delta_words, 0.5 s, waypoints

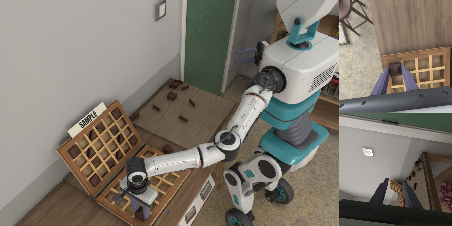R 368 875 1386, -97 0 -24, 0 100 0, 45. L -105 1011 551, 0 100 0, -84 0 54, 38. Base. Camera 1070, 0 68 73, 100 0 0

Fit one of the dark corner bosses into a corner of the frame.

R right 0 L down 8 away 1 close 10 B500500500
